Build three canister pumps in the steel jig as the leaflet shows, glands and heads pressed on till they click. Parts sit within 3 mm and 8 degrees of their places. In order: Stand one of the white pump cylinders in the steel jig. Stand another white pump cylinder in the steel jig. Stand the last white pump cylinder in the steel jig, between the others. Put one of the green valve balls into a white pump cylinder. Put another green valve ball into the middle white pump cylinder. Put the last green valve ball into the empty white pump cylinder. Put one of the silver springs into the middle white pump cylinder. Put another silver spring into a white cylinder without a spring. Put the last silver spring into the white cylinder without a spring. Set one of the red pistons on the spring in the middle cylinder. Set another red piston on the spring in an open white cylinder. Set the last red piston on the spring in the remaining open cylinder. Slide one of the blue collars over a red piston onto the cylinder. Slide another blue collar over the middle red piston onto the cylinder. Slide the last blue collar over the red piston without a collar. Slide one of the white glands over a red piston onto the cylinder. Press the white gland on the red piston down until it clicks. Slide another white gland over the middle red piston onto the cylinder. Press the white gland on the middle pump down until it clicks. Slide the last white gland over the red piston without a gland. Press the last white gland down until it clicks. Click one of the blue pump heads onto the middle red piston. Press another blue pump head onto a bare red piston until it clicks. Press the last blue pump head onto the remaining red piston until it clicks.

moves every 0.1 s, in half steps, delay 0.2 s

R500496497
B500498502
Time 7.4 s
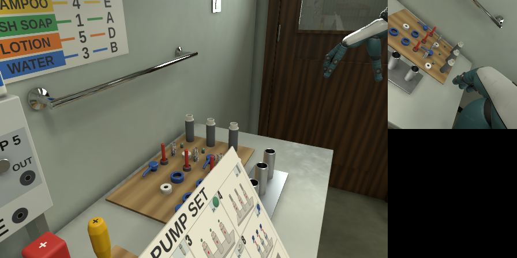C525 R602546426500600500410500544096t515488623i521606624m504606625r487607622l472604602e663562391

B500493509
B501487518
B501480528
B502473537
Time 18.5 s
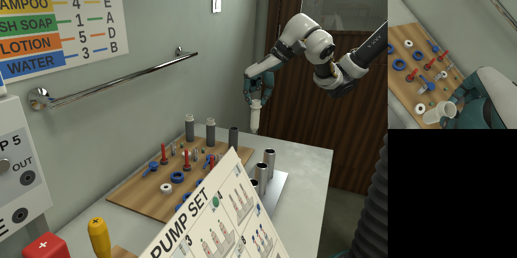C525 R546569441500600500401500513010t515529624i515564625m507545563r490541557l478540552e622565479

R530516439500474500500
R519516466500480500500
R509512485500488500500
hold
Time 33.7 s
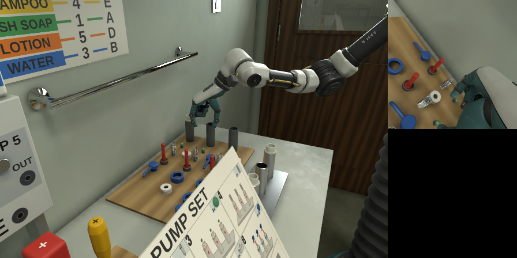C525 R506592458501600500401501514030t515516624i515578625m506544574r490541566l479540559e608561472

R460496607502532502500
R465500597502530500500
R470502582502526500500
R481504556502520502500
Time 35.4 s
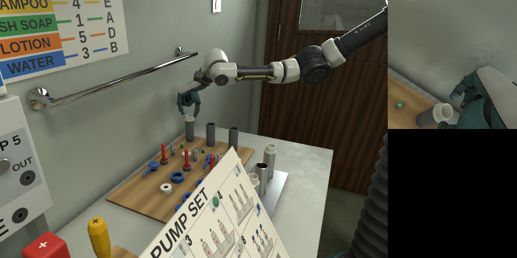C525 R493597490500600500412500547023t515521624i515573625m506544574r490541566l479540559e596550473

R502500498i500496500
Rt500504500i500496500
Rt500504500i500496500
Rt500504500i500495500
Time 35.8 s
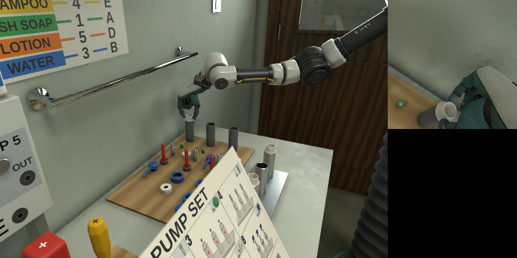C525 R493599490500600500412500547016t515525624i515569625m506544574r490541566l479540559e596550472

Rt500501500i500495500
Rt500503499i500497499
Rt500510497i501491497m500500498r500500498l500500498
R504488500500498500500t501517495i502486495m500500497r500500497
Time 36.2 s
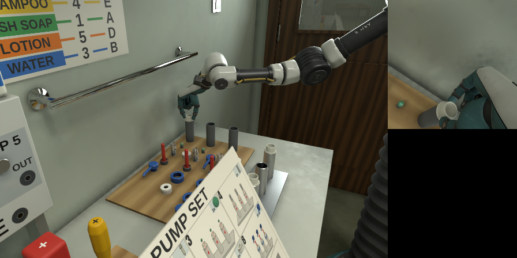C525 R493599490500600500412500547013t515527625i515565626m506544574r490541566l479540559e596550472

R504476500500492500500t501517495i502485495l501500497
R504454500500484500500t501517495i502484495m500500497r500500497
R504430500500480500500m500500497r500500497l501500498
R502406500500478500500m500500497l500500498
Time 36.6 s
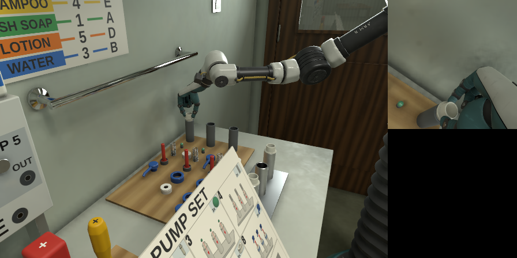C525 R493597490500600500410500544010t515529624i516564625m506544572r490540563l479540557e596550473

R502390498498478500500t502516495m500500497r500500497l500500498
R512398483498478500500
R528424455500476500500m500500497r500501497l500501498
R547458426500476498500
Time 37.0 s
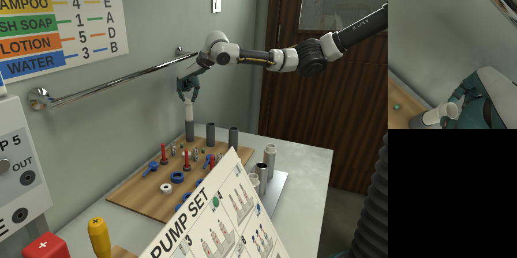C525 R493579490500600500405500531010t515529624i515564625m506544568r490540560l479540555e597546481

R559480409500476498500m500500497r500501498l500501498
R564490402498478500500
R564494398498478500500m500501498r500501498l500501498
R564494396498478500500
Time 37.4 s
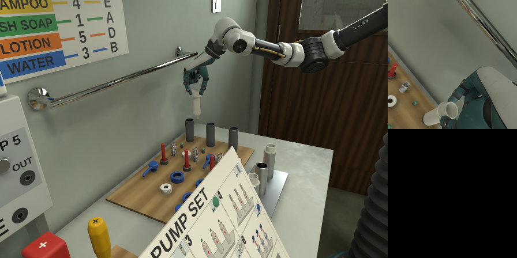C525 R502572476500600501401500515010t515529624i515564625m506544565r490541558l478541552e601545488

R562494397498478498500
R562496395498476498500m500500499r499501499
R562496397500476498500
R562496397500476500500
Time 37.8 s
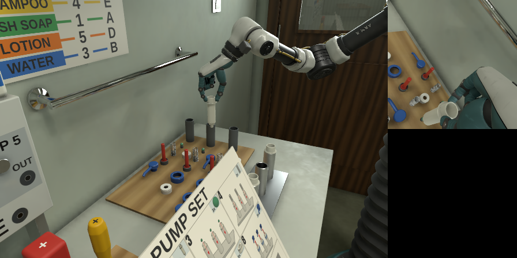C525 R514571456500600500400500500011t515529624i515564625m506545563r490542556l478542551e607551488

R562494395500478500500
R562496399500478500500
R562498397500478498500
R562500399498476498500
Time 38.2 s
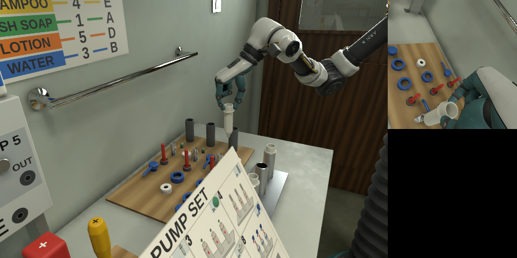C525 R526570436500600500401500484010t515529624i515564625m506545563r490542556l478542551e611561475

R562500397498476500500
R557504407500478500500
R550506420500482500500
R536508443500484500500
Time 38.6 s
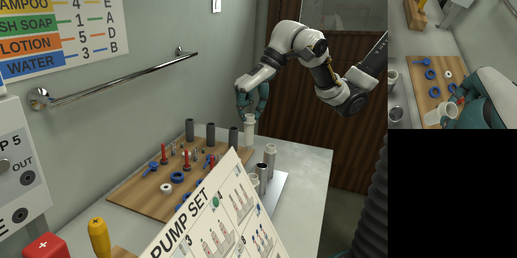C525 R538571416500600500405500469010t515529624i515564625m506545563r490542556l478542551e617571452

R521508466500488500500
R509506485
R505504494500498498500
hold
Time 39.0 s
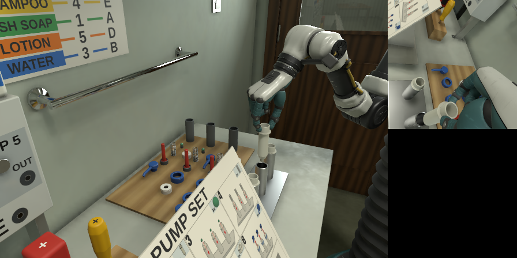C525 R544573406500600500409500460010t515529624i515564625m506545563r490542556l478542551e624574436

hold
hold
R503504494500500502500
R501512492
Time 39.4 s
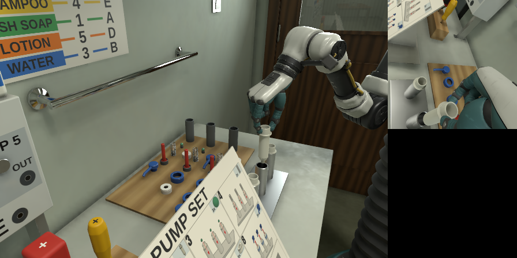C525 R544574406501600500409501459010t515529624i515564625m506545563r490542556l478542551e624574435

R503526492
R502538496
R504552498
R502560500
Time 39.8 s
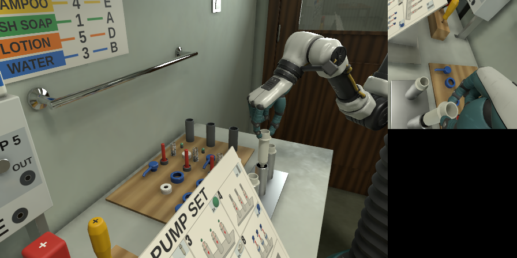C525 R544578405500600500409500459010t515529624i515564625m506545563r490542556l478542551e626575434

R504564500
R504560500
R504546498
R502536498
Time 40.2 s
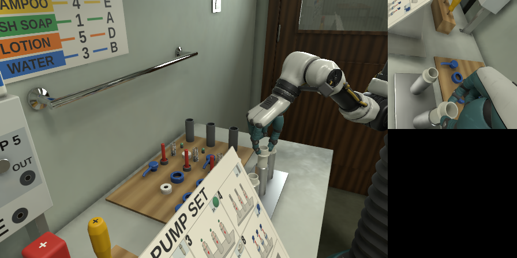C525 R544590405500600500409500459010t515529624i515564625m506545563r490542556l478542551e632577437

R502520498
R502510500
hold
hold
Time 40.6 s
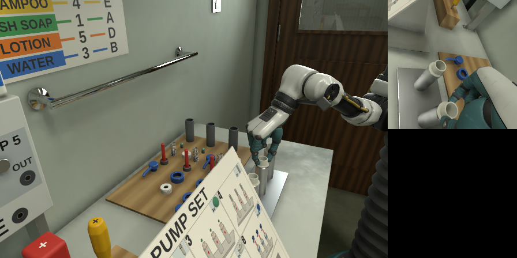C525 R544597405500600500409500459010t515529624i515564625m506545563r490542556l478542551e636578438

hold
Rt500508498i501492498
Rt500501500i500499500
Rt500498500i500502500
R502498498t500496500i500504500
Rt500494500i500506500m500500502r500499502l500499501
Rm500499507r500498506l501497503
Rm500498508r500499505l501498505
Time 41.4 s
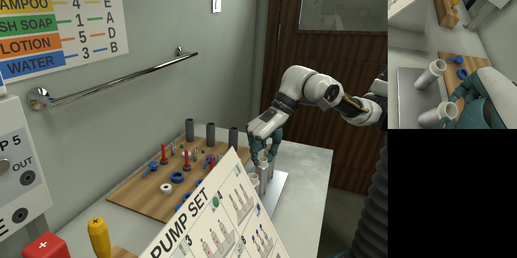C525 R544597405500600500409500459015t515526624i515567625m506545563r490542556l478542551e636578439

Rm500499508r500499503
R500494504m500500505r500500502l500500502
R497488512m500500502r500500502l500501503
R489488529m500500502r500500502
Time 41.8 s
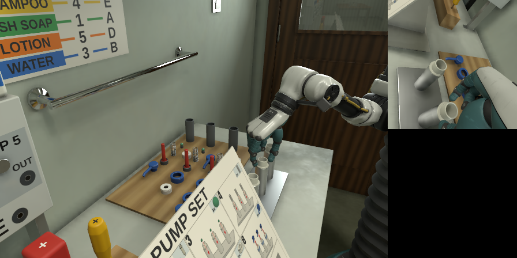C525 R544597405500600500409500459021t515522624i515572626m506543571r490541561l479539555e636578439

R481494550r500500502
R475502572r500500502l500500501
R470508587r500500502
R467516593r500500502l500499501
